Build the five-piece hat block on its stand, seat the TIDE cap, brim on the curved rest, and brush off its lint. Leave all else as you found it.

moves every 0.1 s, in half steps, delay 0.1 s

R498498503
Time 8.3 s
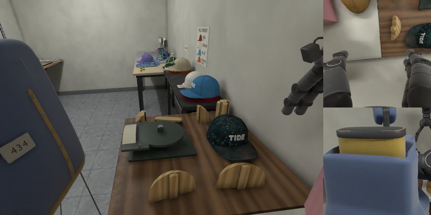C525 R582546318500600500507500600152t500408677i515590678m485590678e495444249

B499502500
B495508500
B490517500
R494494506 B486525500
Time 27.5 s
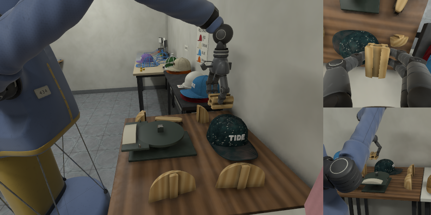C525 R563574428501600496477504597054t500461676i515538678m485537678e468463372

R443498467502444501500e485486429
R444500465501444503500e485490429
R444500465502444501500e485494429
R447500464502446501500e481490436
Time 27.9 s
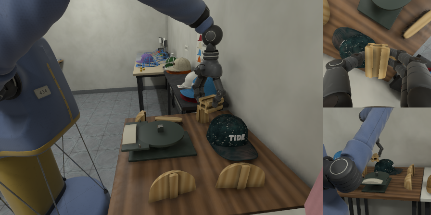C525 R551575420502600497439503579054t500461676i515538678m485537678e464459356

R445500463500446500500
R443498467500444500500
R441500466500444500500e479498435
R439500462500444500500e479504428
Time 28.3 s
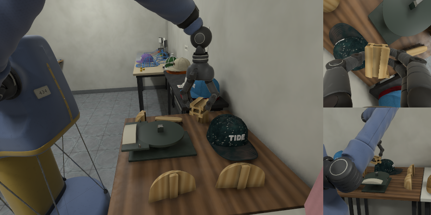C525 R539575413503600498413503549054t500461676i515538678m485537678e457455343

R433504453500444500500
R425502451500444500500
R425504453500446500500e468508423
R434510462500450500500e477520427
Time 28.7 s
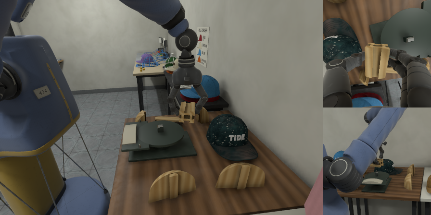C525 R524577402504600500401504510054t500461676i515538678m485537678e449454326

R456518472499462502500e489518453
R475518484497474501500
hold
R494500501
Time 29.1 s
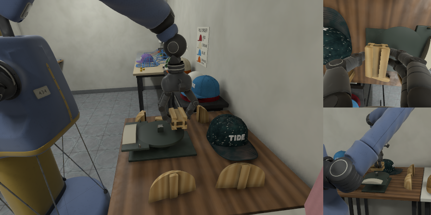C525 R518581398504600500401504489054t500461676i515538678m485537678e447456320

hold
R499496502502500501500
hold
R499498502500500500500
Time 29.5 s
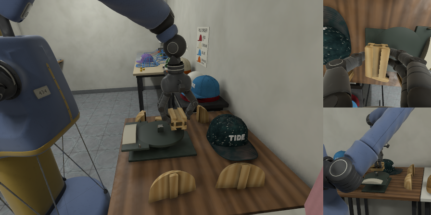C525 R518580398504600501401504489054t500461676i515538678m485537678e447456320

R497500501
R498514499501500498500
R499526497
R499528497
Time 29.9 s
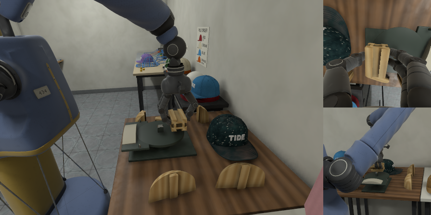C525 R518584397504600501401504489054t500461676i515538678m485537678e448458318

R499518502t500515497i500487497m500488497
R498506503t500505499i500496499m500496499
R498500503t500499500i500501500m500501500
Rt500498500i500502500m500502500
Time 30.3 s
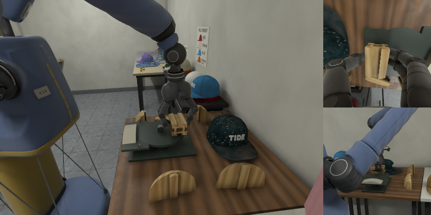C525 R518586397504600501401505489056t500460676i515538678m485538678e449459318

Rt500497500i500503500m500503500
Rt500496500i500504500m500504500
Rt500494500i500506500m500507500
Rt500496500m500505500
hold
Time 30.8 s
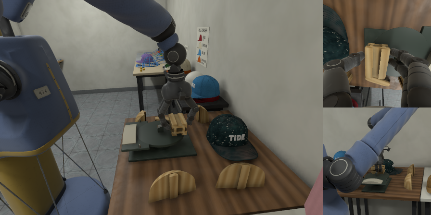C525 R519587397504600501401505489067t500454676i515544678m485544678e449460318

hold
hold
R497496508494500499500
R497496512487500499500
R497498520477502500500
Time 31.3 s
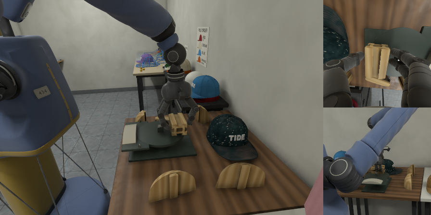C525 R518587398505600498401505489070t500453676i515546678m485545678e450458322

R496500521471502498500
R495500523468500499500e528472618
R495500523466500498500
R496502521466502498500
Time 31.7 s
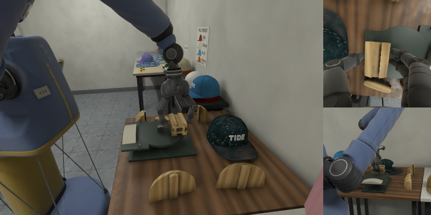C525 R518587401505598481401503489070t500453676i515546678m485545678e454454339

R495504520466502498500
R496504518466502498500
R495506520463502498500e519504639
R496506521466502498500e508502653
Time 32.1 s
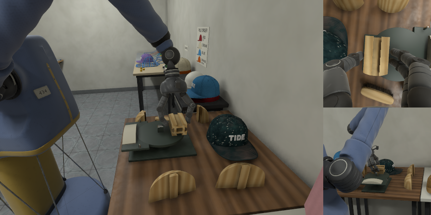C525 R518588404506591458401502490070t500453676i515546678m485545678e459451364

R496506521468500499500e496500653
R497504517475500499500e497508623
R496504514482500498500
R499502506489500498500
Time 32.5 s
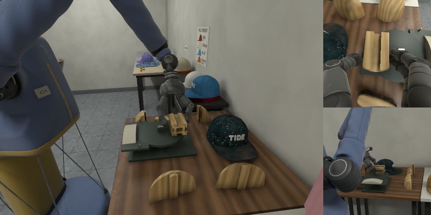C525 R517589408506578438400500490070t500453676i515546678m485545678e459452396

hold
hold
hold
hold
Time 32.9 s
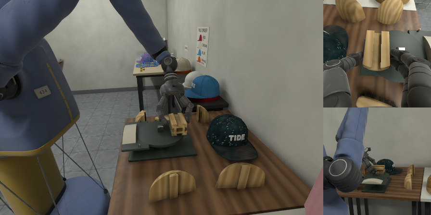C525 R517589408507576436400500490070t500453676i515546678m485545678e459452399

hold
R500498504
hold
hold
R499498502
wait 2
R497498501t500505500i500495500m500495500
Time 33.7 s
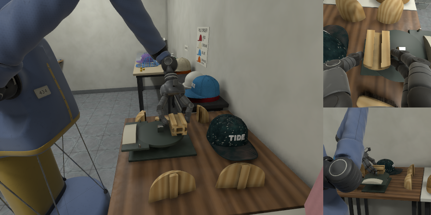C525 R518590408507576436400500490070t500453676i515546678m485545678e459452399

R497498498502500501500
Rm500495500
Rt500504500i500495500m500495500
Rt500504500m500495500
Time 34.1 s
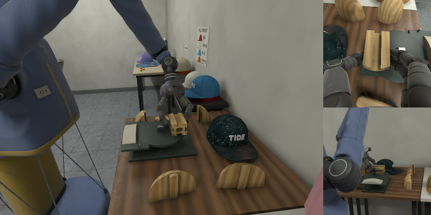C525 R517590408506577437400500490060t500458676i515541678m485540678e459452398

Rt500504500i500496500m500495500
Rt500499500i500496500m500495500
Rt500500501i500500501m500499500
Rt500509499i500495500m500494499
Rt500519496i500489498m500489498
R499494502t500523494i500484496m500484496
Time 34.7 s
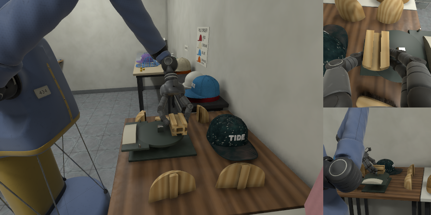C525 R517590408506577437400500490055t500460677i515537678m485537678e459452398

R497476501i500484496e481482519
R494450501t500522494i500482496m500481496e459458531
R483418497e446442516
R476404490503500499500e455446470
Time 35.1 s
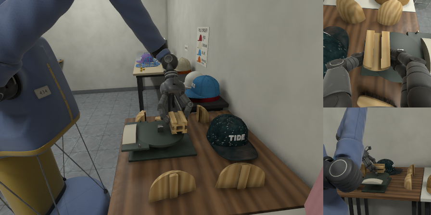C525 R517583408506577436400500490052t500462676i515537678m485537678e451444401

R478428486518500502500e475458407
R485462486533500504500
R490482486543500506500
R489484488546502505500
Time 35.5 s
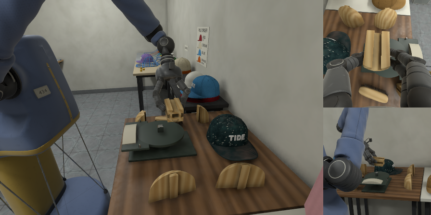C525 R513571406506584446401500490052t500462676i515537678m485537678e447437384

R489484491546502505500
R488488493546500505500
R488490493546500505500e479532336
R489492491546500505500e476544339
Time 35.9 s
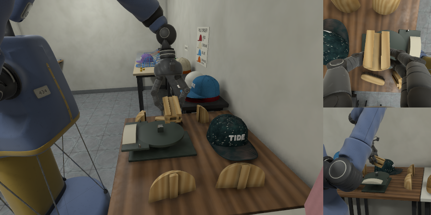C525 R511569404502598480400500490052t500462676i515537678m485537678e442439341

R489492491546500505500e475556340
R486494489546500505500e473568339
R482494487546500505500e468578343
R481496486547500504500e460588348
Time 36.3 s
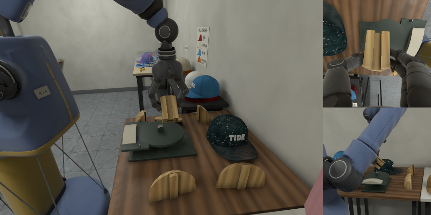C525 R508568402499599512400500490052t500462676i515537678m485537678e435451309

R479498485549500505500e457598353
R479498485551500506500e456610359
R481500486552500507500e455620368
R482502487552500507500e450624379
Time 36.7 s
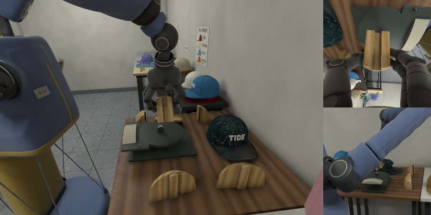C525 R504568400497591541400501490052t500462676i515537678m485537678e428465288

R484504488553500505500
R486508489547500504500
R488514493536500503500
R492514497522500502500
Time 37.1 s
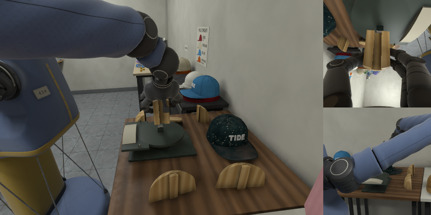C525 R501569397494569572400501490052t500462676i515537678m485537678e417493264

hold
R497500501
hold
hold
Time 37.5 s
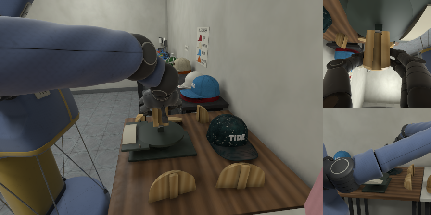C525 R500570397493564576400501490052t500462676i515537678m485537678e415497262

R498504503499498502500
R498512503
R500516504501498503500
R498518503
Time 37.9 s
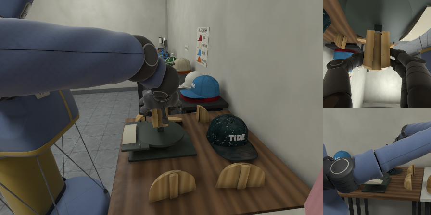C525 R500572397492564576401500489052t500462676i515537678m485537678e417497263

R498520503500500500500
R497520501e501504498
R497522501
R498522503
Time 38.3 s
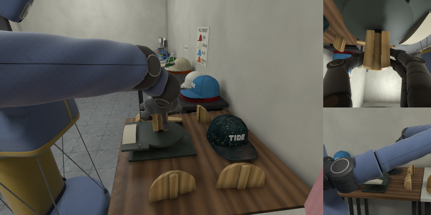C525 R500577397491564576401500489052t500462676i515537678m485537678e418498263

R498518503
R499512502
R497506501
hold
